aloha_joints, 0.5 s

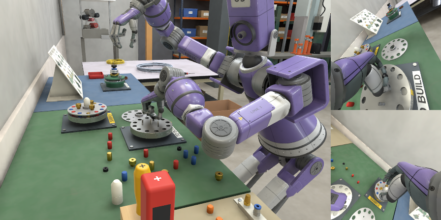R joints 150 44 -71 84 -93 97 -150, 556 -198 343, 0 0 -100, 98 20 0, 34, tips 15 22 124, 23 71 125, 6 71 125, -10 40 66. L joints 102 16 -63 109 61 -80 23, 467 -104 56, 0 -1 -100, -50 86 -1, 4, tips 17 -33 106, 18 -59 108, 6 -45 65, -10 -42 57. Torso joints 330. Base. Camera 702 799 436, -28 -90 -34, -96 29 2
[1.775, 0.287, -1.105, 1.903, 1.060, -1.403, 0.399, 0.04, 0.017, -0.033, 0.106, 0.018, -0.059, 0.108, 0.006, -0.045, 0.065, -0.010, -0.042, 0.057, 2.616, 0.762, -1.239, 1.472, -1.620, 1.698, -2.614, 0.35, 0.015, 0.022, 0.124, 0.023, 0.071, 0.125, 0.006, 0.071, 0.125, -0.010, 0.040, 0.066, 0.330, 0.000, 0.000, 0.000]

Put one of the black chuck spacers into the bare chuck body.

[1.758, 0.291, -1.115, 1.904, 1.044, -1.391, 0.395, 0.00, 0.017, -0.036, 0.105, 0.019, -0.055, 0.106, 0.006, -0.045, 0.065, -0.010, -0.042, 0.058, 2.616, 0.762, -1.239, 1.472, -1.620, 1.698, -2.614, 0.36, 0.015, 0.021, 0.124, 0.024, 0.070, 0.125, 0.006, 0.071, 0.125, -0.010, 0.040, 0.067, 0.330, 0.000, 0.000, 0.000]
